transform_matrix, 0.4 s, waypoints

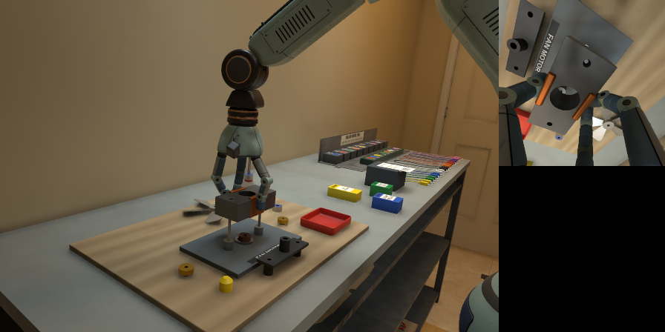R 493 143 115, 1 0 -100, 100 1 1, 39, tips 0 -57 146, 5 12 141, -6 12 141. Base. Camera 44 697 353, 59 -77 -24, -78 -62 7
matrix: -0.010 1.000 0.006 0.493 1.000 0.010 -0.004 0.143 -0.004 0.006 -1.000 0.115; gripper: 0.039; thumb: 0.000 -0.057 0.146; index: 0.005 0.012 0.141; middle: -0.006 0.012 0.141
base: 0.000 0.000 0.000

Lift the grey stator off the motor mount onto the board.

matrix: -0.009 1.000 -0.001 0.492 1.000 0.009 -0.004 0.143 -0.004 -0.001 -1.000 0.158; gripper: 0.024; thumb: 0.000 -0.005 0.129; index: -0.008 -0.021 0.120; middle: 0.009 -0.020 0.118
